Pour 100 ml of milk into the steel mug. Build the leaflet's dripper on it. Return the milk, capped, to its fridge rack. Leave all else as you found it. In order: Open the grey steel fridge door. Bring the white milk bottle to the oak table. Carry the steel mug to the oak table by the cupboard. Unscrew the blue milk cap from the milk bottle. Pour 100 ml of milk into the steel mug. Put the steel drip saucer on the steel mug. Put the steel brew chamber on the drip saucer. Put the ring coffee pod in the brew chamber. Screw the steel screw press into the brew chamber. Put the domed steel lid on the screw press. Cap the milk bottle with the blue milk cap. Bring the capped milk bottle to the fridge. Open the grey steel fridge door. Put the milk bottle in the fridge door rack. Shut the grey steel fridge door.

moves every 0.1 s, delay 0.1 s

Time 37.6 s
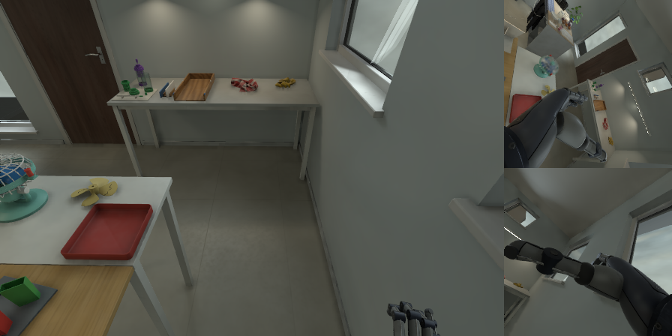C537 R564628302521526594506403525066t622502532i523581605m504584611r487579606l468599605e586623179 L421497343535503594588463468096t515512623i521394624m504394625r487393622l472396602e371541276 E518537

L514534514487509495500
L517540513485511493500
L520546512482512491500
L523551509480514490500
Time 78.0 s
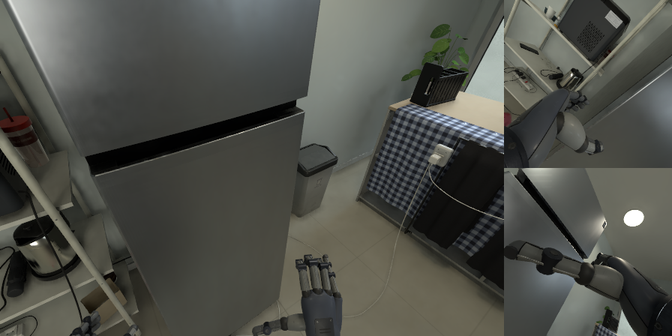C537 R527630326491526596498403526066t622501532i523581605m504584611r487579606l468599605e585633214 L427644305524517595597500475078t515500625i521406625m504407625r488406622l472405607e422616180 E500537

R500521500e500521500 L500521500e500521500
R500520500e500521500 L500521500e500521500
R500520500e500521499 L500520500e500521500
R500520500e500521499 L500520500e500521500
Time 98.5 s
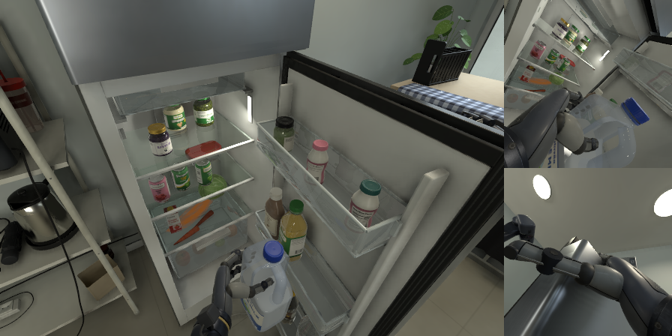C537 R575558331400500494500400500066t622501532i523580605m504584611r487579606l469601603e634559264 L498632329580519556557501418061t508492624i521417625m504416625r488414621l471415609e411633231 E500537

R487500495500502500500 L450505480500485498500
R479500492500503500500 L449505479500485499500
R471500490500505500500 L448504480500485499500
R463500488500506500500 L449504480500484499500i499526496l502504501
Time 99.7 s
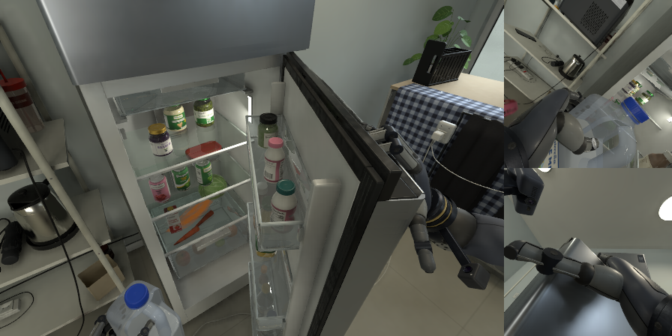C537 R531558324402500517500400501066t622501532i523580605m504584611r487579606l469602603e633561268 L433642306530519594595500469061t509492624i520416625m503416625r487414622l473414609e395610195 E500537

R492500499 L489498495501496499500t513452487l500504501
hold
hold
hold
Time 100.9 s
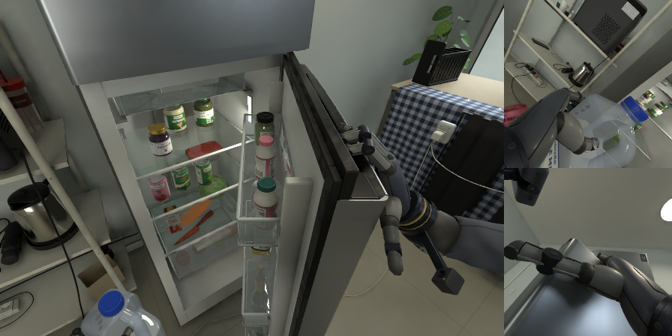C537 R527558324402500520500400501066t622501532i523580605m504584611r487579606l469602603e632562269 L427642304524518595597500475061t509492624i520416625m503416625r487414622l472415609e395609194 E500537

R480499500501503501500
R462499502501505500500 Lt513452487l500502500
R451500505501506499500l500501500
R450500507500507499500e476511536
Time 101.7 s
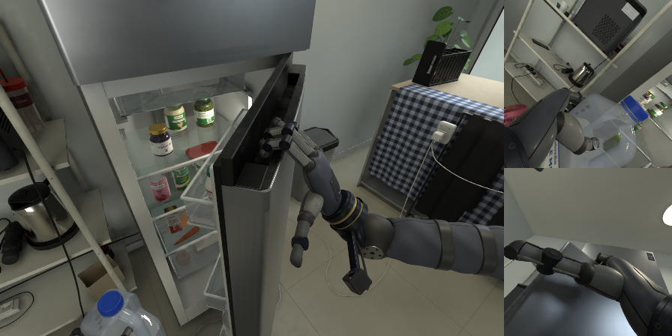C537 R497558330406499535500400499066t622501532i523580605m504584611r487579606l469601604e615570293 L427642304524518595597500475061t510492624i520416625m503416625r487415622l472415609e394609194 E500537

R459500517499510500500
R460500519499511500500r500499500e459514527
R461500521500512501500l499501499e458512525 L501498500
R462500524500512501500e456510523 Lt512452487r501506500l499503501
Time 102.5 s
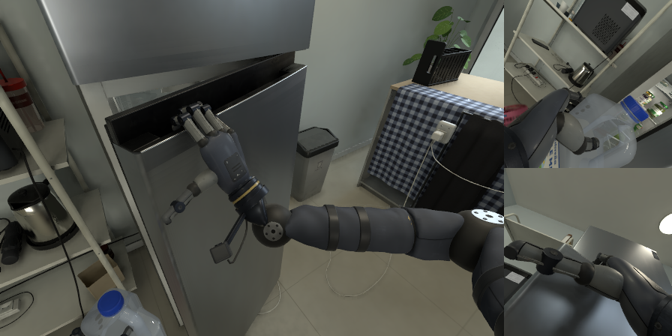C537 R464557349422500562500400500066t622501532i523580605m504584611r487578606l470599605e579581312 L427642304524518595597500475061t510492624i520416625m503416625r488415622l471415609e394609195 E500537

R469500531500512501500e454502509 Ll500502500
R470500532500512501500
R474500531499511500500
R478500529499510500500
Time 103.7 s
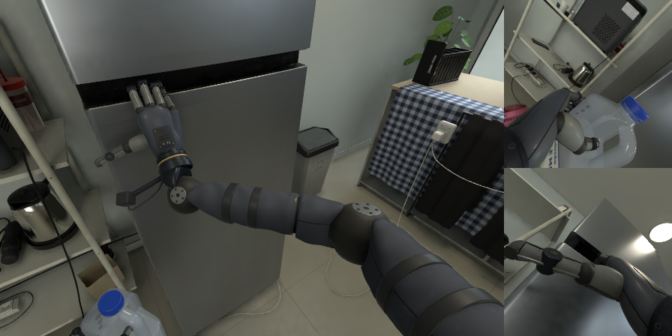C537 R439557378448500585500400500066t622501532i523581605m504584611r487578606l469599605e542579314 L427642304524518595597500475061t510492624i520416625m503416625r488415622l472415609e394609195 E500537

hold
hold
hold
R501496500
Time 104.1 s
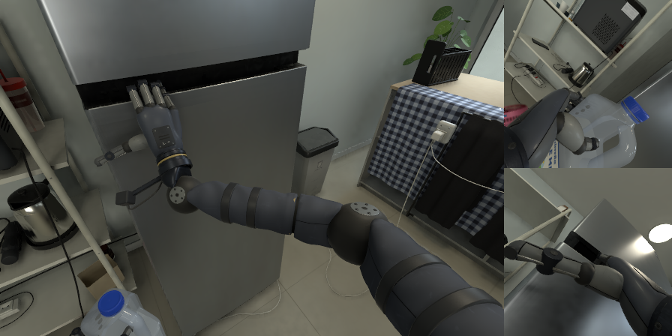C537 R440557378448500585500400499066t622501532i523581605m504584611r487578606l470599605e542579314 L427642304524518595597500475061t509492624i520416625m504416625r488415622l472415609e394609195 E500537

R502492499499499501500
R504489494 Lr500506499l501503500
R508490488
R513493480
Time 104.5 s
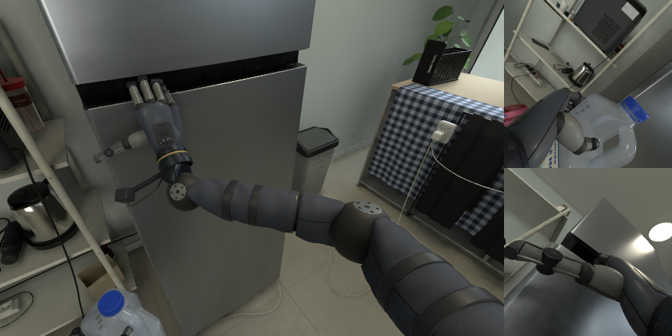C537 R441554377447500585500400501066t622501532i523580605m504584611r487578606l469598605e545579314 L427642304524518595597500475061t509492624i520416625m504416625r488415622l472415609e394609194 E500537

R517496474
R518499471e523506500 Lt513452487l500505501
R519502472e523506499
R526513474499502500500e527513496
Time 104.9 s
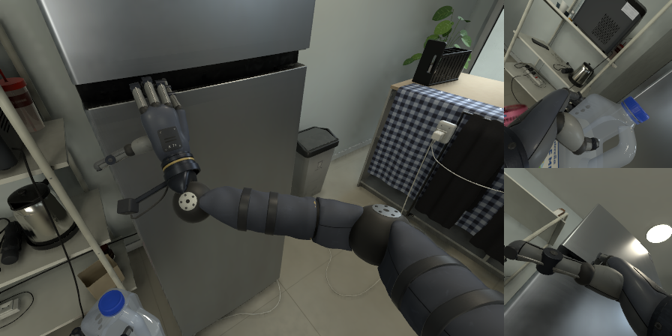C537 R447553366447500585501400501066t622501532i523580605m504584611r487578606l469598605e554582314 L427642304524518595597500475061t509492624i520416625m504416625r488414621l472415609e394609194 E500537

R534524478498505499500e530519493
R538530480497506499500e532519491
R539531480497506499500
R538531480497505499500
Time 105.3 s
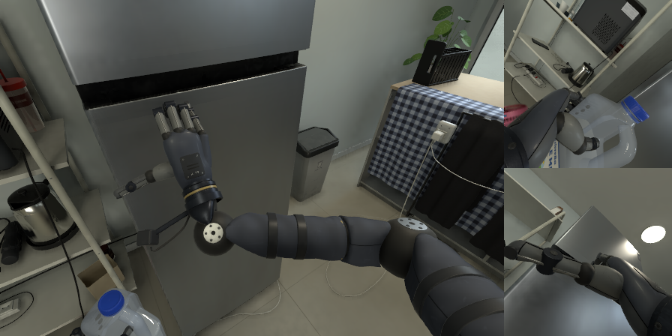C537 R462564357453504588499400504066t622501532i523580605m504584611r487578606l469598605e568590310 L427642304524518595597500475061t510492624i520416625m504416625r488415621l472415609e394609194 E500537

R538531480497505499500
R538532479497506499500
R538532479498506499500e529515482
R538531480497506499500e528512482
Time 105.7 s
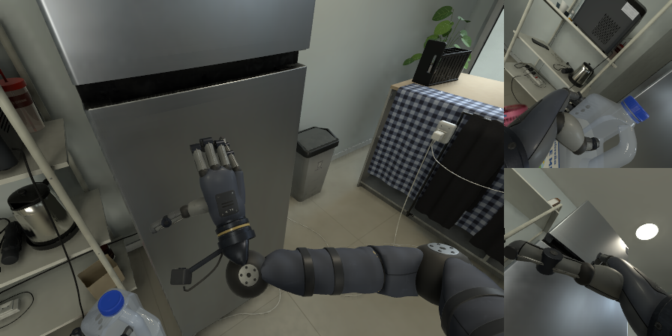C537 R478577349460509591498400509066t622501532i523580605m504584611r487578606l469599605e581598303 L427642304524518595597500475061t510492624i520416625m504416625r488415621l472415609e394609194 E500537

R538531480497506499500e528512480
R538532480497506499500e528513478 Lt511452487l501503500
R538532480497506499500e527511477
R538531480497506499500e527509476
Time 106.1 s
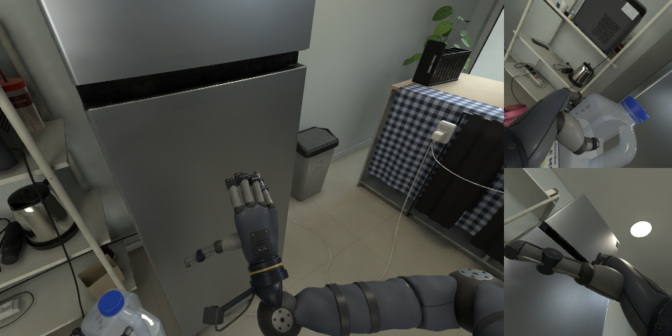C537 R495591340468513594498401513066t622501532i523580605m504584611r487578606l469599605e593603294 L427642304524518595597500475061t510492624i520416625m504416625r488415621l472415609e394609194 E500537

R538531480498506499500e526507475 Ll501505501
R538532480498506499500e525506474
R538531480497506499500e524504474
R538531480497506499500e523502475
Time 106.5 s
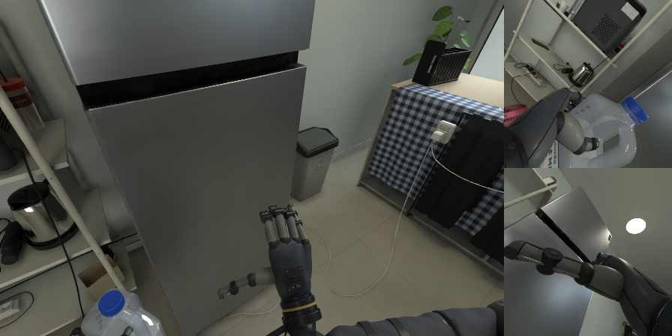C537 R511605332476518595497402518066t622501532i523580605m504584611r487578606l469599605e604605283 L427642304524518595597500475061t509492624i520416625m504416625r488415621l472415609e394609194 E500537

R538531480497505499500e521501475
R538532481497506499500e520500475 Ll501504501
R538532481497506499500e518499476
R537531480497506499500e516498477
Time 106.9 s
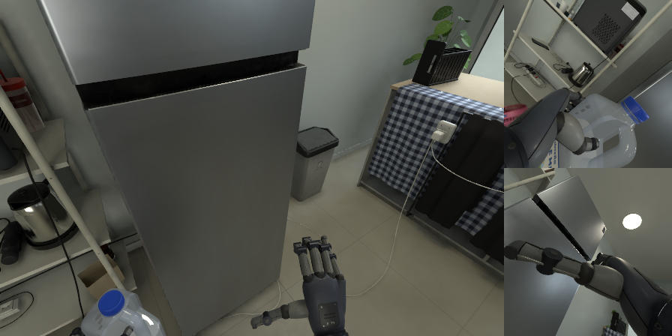C537 R528618324484522596498403522066t622501532i523580605m504584611r487578606l469599605e613605273 L427642304524518595597500475061t509492624i520416625m504416625r488415621l472415609e394609194 E500537

R535529481497505499500e514497480 Lm502515497l500503500
R522518488498504500500
R508506496499502500500
hold
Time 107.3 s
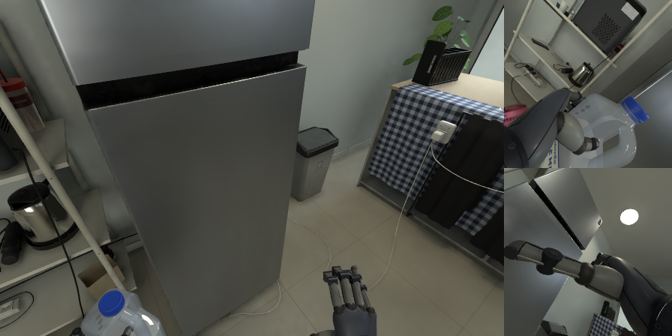C537 R540628318490526596499403526066t622501532i523580605m504584611r487578606l469600605e617604267 L427642304524518595597500475061t509492624i520416625m504416625r488414621l472415609e394609195 E500537

Lt513452487l501504501
hold
hold
R499500499
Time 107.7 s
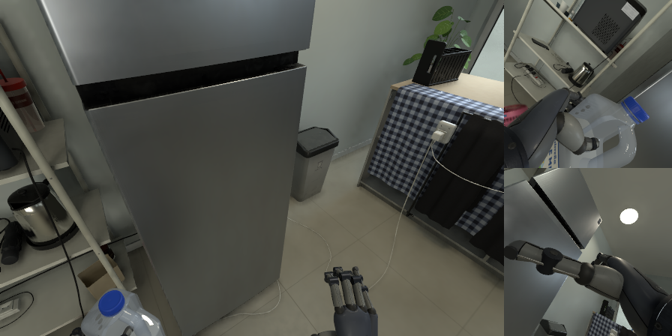C537 R540628318491526596498403526066t622501532i523580605m504584611r487578606l469600605e617604267 L427642304524518595597500475061t510492624i520416625m504416625r488415621l472415609e394609194 E500537

R498500499
hold
hold
hold
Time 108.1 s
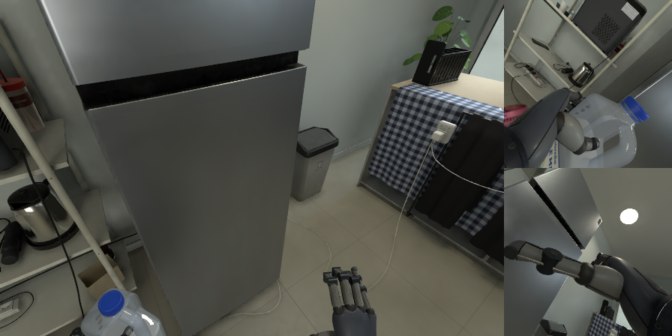C537 R539628318491526596498403526066t622501532i523580605m504584611r487578606l469600605e617605267 L427642304524518595597500475061t510492624i520416625m504416625r488415621l472415609e394609194 E500537

R501499500 L500496499
R501496500e500496500 L500494499i499527495l500503500e498495501
R500492499e500492500 L500490499e498491501
R500488499e500487500 L501486499e499487501
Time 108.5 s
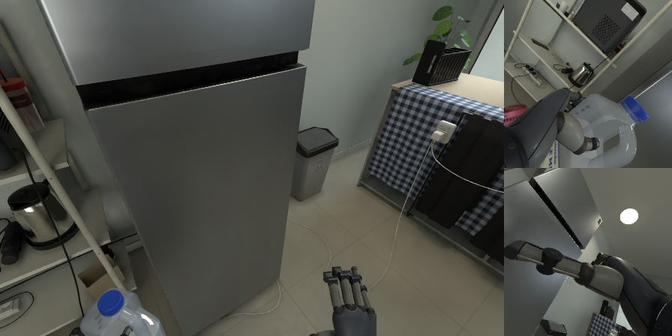C537 R539628318491526596498403526066t622501532i523580605m504584611r487578606l469600605e617604267 L427642304524518595597500475061t510492624i520416625m504416625r488415621l472415609e394608195 E500537

R500484499e500483500 L501481499e499483500
R501480499e500480500 L500477499l500504501e499479500
R501476499e501478500 L500474499e499477499
R501473500e502476500 L500471499e498476499
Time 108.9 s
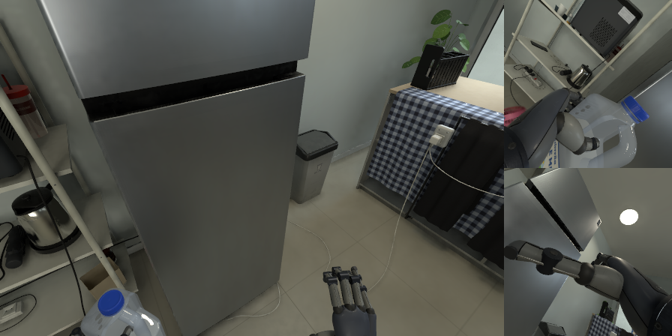C537 R539628318491526596498403526066t622501532i523580605m504584611r487578606l469600605e617603267 L427642304524518595597500475061t510492624i520416625m504416625r488415621l472415609e394608195 E500537

R500475500e501478500 L501473499e499477500
R500478499e501479500 L501476499e499478500
R500479499e500479500 L500477499e500479500
R501478499e501479500 L500476499e499478500
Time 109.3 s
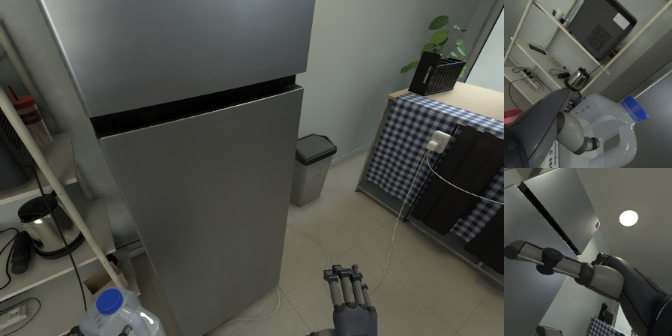C537 R539626318491526596498403526066t622501532i523580605m504584611r487578606l469600605e617603267 L427640304524518595597500475061t510492624i520416625m504416625r488415621l472415609e394607195 E500537

R501480499e500479500 L501477499e500479500
R501480499e500479500 L501477499e500479500
R500480499e500480500 L500478499e500479500
R500480500e500480500 L500478499e499479500
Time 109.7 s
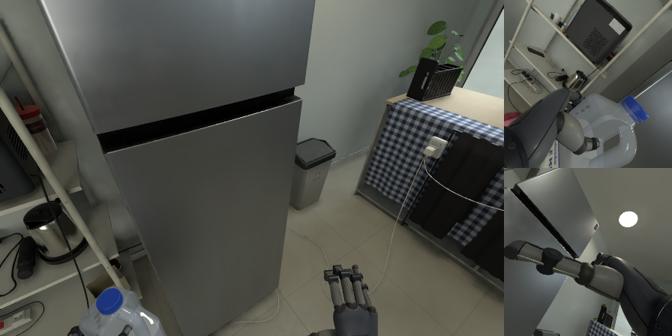C537 R539626318491526596498403526066t622501532i523580605m504584611r487578606l469600605e617603267 L427640304524518595597500475061t510492624i520416625m504416625r488415621l472415609e394607195 E500537

R500481500e500480500 L500479499t511451487l501503500e500479500
R501479499e500479500 L501477499e500479500
R501479499e501479499 L501477499e500479500
R501479499e500479500 L501477499e499479500
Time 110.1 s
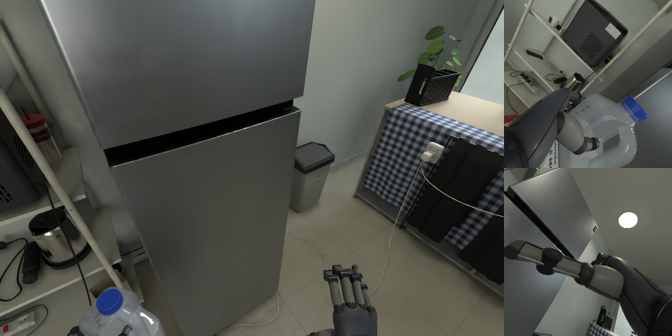C537 R539626318491526596498403526066t622501532i523580605m504584611r487578606l469600605e617603267 L427640304524518595597500475061t509492624i520416625m504416625r488415621l472415609e394607194 E500537

R501479499e500479500 L500476499e499478500
R500479499e500479500 L500477499e499478500
R500479499e500479500 L500477499e499478500
R500479499e500479500 L501476499e499479500
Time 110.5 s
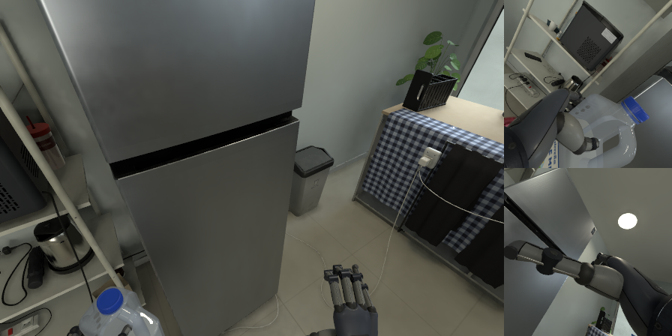C537 R539626318491526596498403526066t622501532i523580605m504584611r487578606l469600605e617603267 L427640304524518595597500475061t509492624i520416625m504416625r488415621l472415608e394607194 E500537

R501480499e500479500 L501477499e500479500
R501480500e500479500 L501478499e500479500
R501479499e500479500 L501477499e499478500
R500479499e500479500 L500477499e499478500
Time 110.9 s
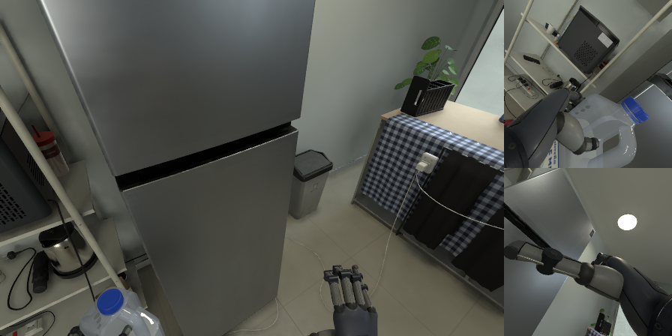C537 R539626318491526596498403526066t622501532i523580605m504584611r487578606l469600605e617603267 L427641304524518595597500475061t509492624i520416625m504416625r488415621l472415608e394607195 E500537

R501478499e501478500 L500476499e499478500
R501479499e500479500 L500477499e500479500
R501479499e500479500 L501477499e500479500
R500479499e500479500 L501477499e500478500
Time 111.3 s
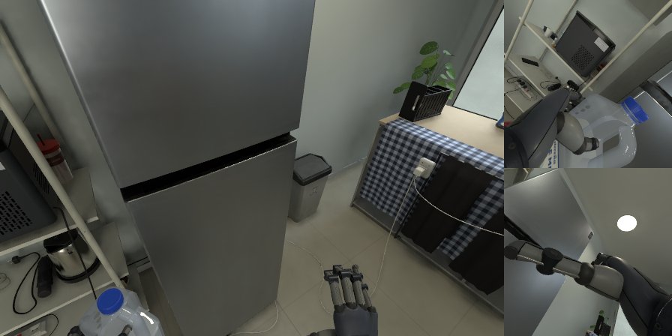C537 R539626318491526596498403526066t622501532i523580605m504584611r487578606l469600605e617603267 L427640304524518595597500475061t509492624i520416625m504416625r488415621l472415608e394607195 E500537

R500481499e499479500 L501478499e500478500
R501485499e498481500 L500482499e501479500
R501489499e499486500 L500487499e500485500
R501493500e500492500 L501491499t513451487r499506500l500505501e500493500
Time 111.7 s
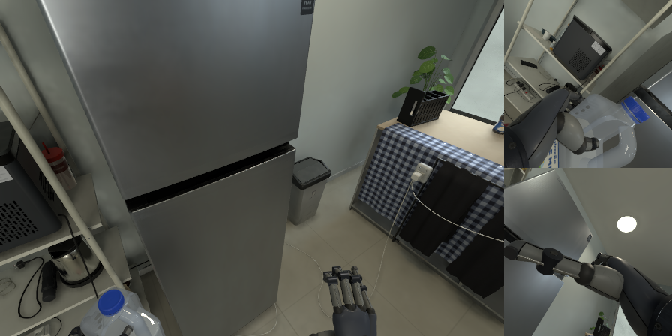C537 R539628318491526596498403526066t622501532i523580605m504584611r487578606l469600605e617604267 L427642304524518595597500475061t509492624i520416625m504416625r488415621l472415608e394609195 E500537

Le500498500
hold
hold
hold
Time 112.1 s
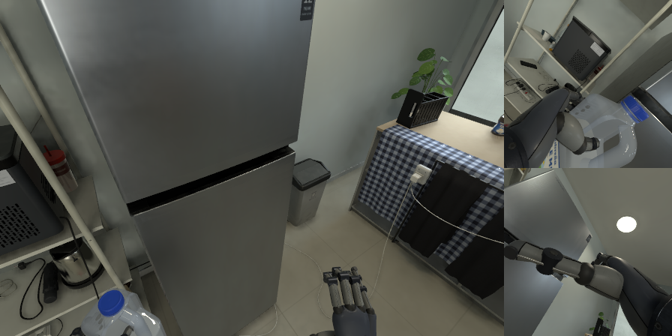C537 R539628318491526596498403526066t622501532i523580605m504584611r487578606l469600605e617605267 L427642304524518595597500475061t510492624i520416625m504416625r487415621l472415609e394609195 E500537

hold
R500499499 B500500497
B500500492
B500500484
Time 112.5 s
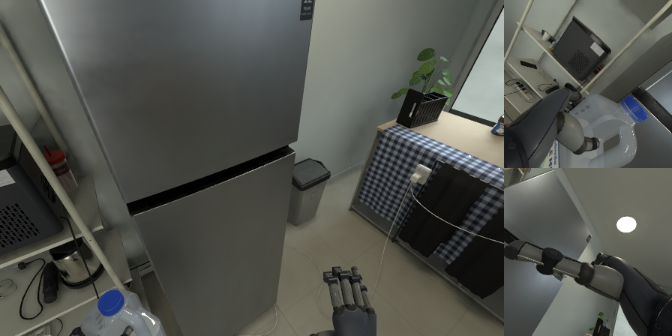C537 R539628318491526596498403526066t622501532i523580605m504584611r487578606l469600605e617605267 L427642304524518595597500475061t510492624i520416625m504416625r487415621l472415609e394609195 E500537

B500500475
R502499498 B500500467
B500500460
B500500454
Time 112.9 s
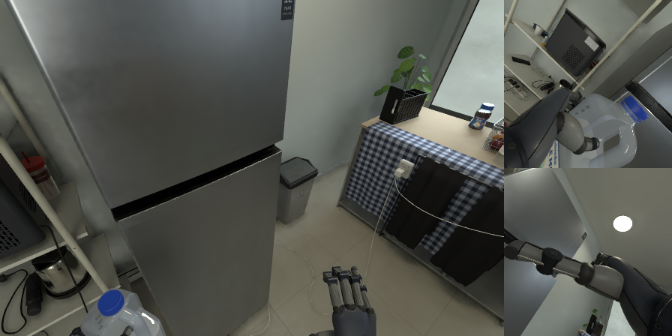C537 R539628318491526596498403526066t622501532i523580605m504584611r487578606l469600605e618604265 L427642304524518595597500475061t510492624i520416625m504416625r487415621l472415609e394609196 E500537

R501500499 B500500448
Lt511451487r501506500l501503500 B500500442
B500500436
L502497499 B500500431
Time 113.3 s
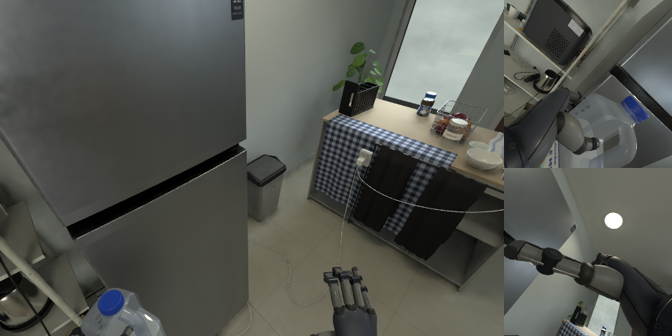C537 R539628318491526596498403526066t622501532i523580605m504584611r487578606l469600605e618604264 L427642304524518595597500475061t510492624i520416625m504416625r487415621l472415609e394609197 E500537

Ll501505501 B500500427
R502499499 B500500423
L501497499 B500500420
B500500418
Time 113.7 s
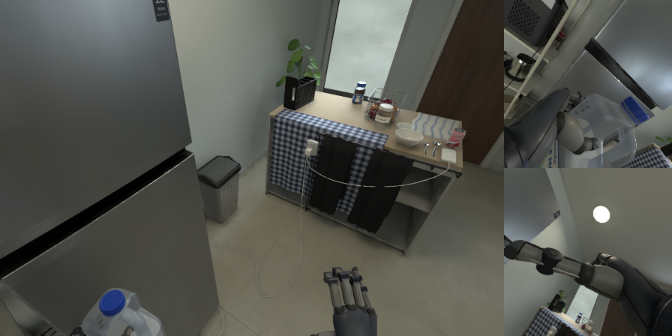C537 R540628318491526596498403526066t622501532i523580605m504584611r487578606l469600605e619604263 L428642304524518595597500475061t509492624i520416625m504416625r487415622l472415609e394609198 E500537

Li499526495l500504501 B500500416
B500500415
B500500415
B500500416
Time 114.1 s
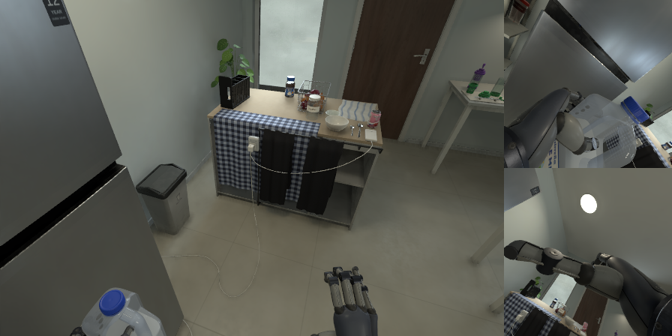C537 R540628318491526596498403526066t622501532i523580605m504584611r487578606l469600605e619604263 L428642304524518595597500475061t509492624i519416625m504416625r487415622l472415609e394609198 E500537

Ll501503500 B500500417
B500500419
B500500422
B500500426
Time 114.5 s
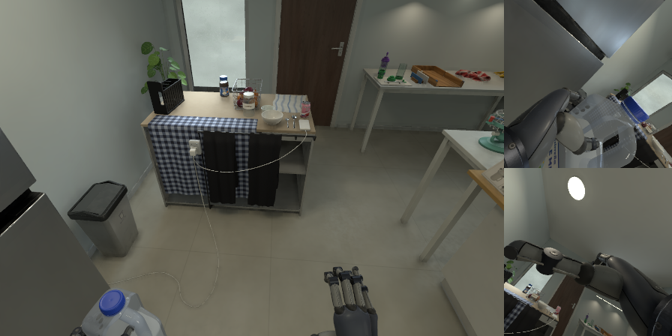C537 R539628318491526596498403526066t622501532i523580605m504584611r487578606l469600605e619604264 L428642304524518595597500475061t509492624i519416625m504416625r487415622l472415609e394609198 E500537

B500500431
B500500435
R500500499 B500500440
B500500446
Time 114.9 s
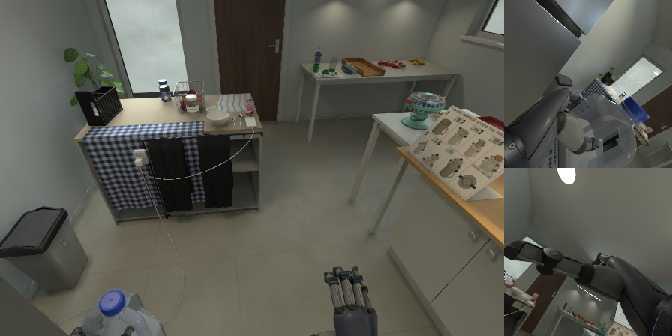C537 R539628318491526596498403526066t622501532i523580605m504584611r487578606l469600605e618604264 L428642304524518595597500475061t509492624i519416625m504416625r487415622l472415609e394609197 E500537

B500500453
B500500460
B500500467
L499498498 B500500474
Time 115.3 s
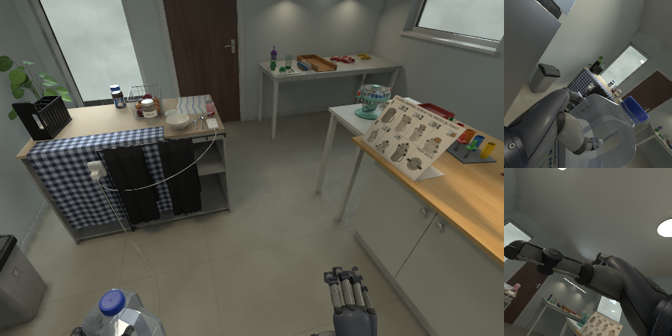C537 R539628318491526596498403526066t622501532i523580605m504584611r487578606l469600605e617604266 L428642304524518595597500475061t509492624i519416625m504416625r487415622l472415609e394609196 E500537

R500499499 B500500481
B500500489
R499500499 B500500496
B501500495
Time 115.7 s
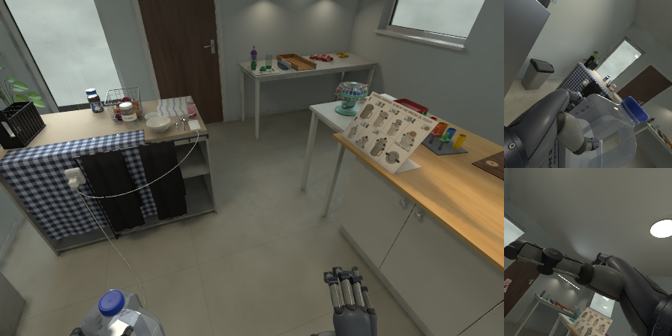C537 R539628318491526596498403526066t622501532i523580605m504584611r487578606l469600605e617605267 L427642304524518595597500475061t509492624i519416625m504416625r487415622l472415609e394609195 E500537

B503500487
B505500477
R502500500 B507500469
B509500462
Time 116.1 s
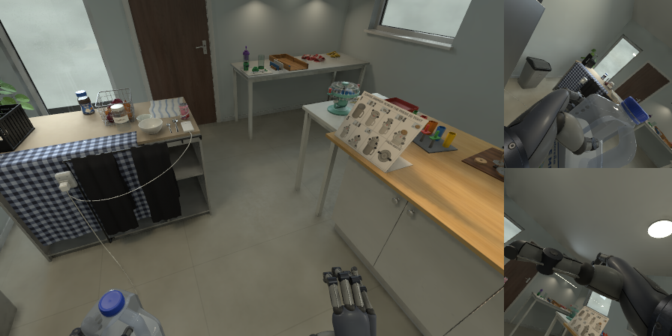C537 R539628318491526596498403526066t622501532i523580605m504584611r487578606l469600605e618605266 L427642304524518595597500475061t509492624i519416625m504416625r487415622l472415609e394609197 E500537

R502500500 L502497500 B511499455
Lt513451487r499506500l500504501 B512499447
B514499441
B515499436
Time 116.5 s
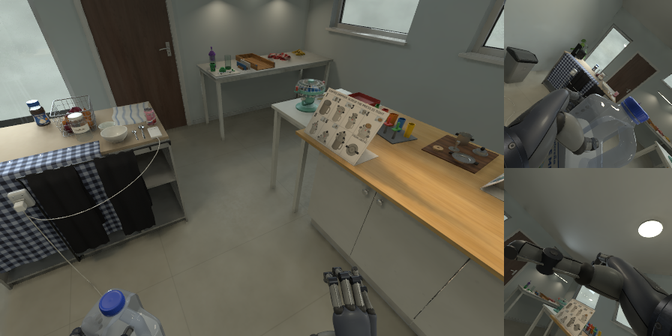C537 R539628318491526596498403526066t622501532i523580605m504584611r487578606l469600605e618605265 L428642304524518595597500475061t509492624i519416625m504416625r487415622l472415609e394609198 E500537

R502500499 B516499431
B517499427
B518499423
B519498420
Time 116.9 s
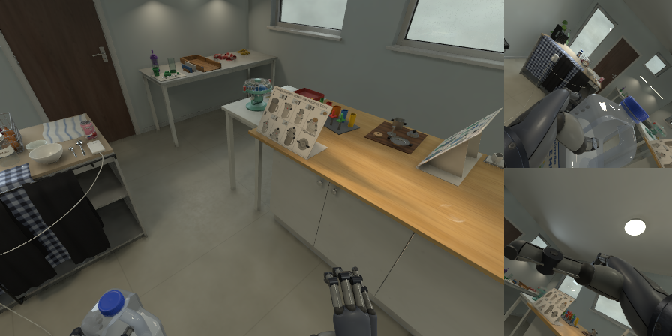C537 R539628318491526596498403526066t622501532i523580605m504584611r487578606l469600605e619604264 L428642304524518595597500475061t509492624i519416625m504416625r487415622l471415609e394609199 E500537

L502497500 B519498417
L502497500 B519498417
B519498417
B520498417
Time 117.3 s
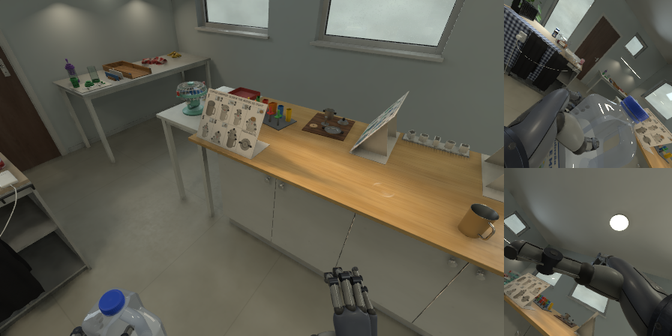C537 R539628318491526596498403526066t622501532i523580605m504584611r487578606l469600605e619604264 L428642304524518595597500475061t510492624i519416625m504416625r487415622l471415609e394610199 E500537

B520498418
B519498421
B518498424
B517498427
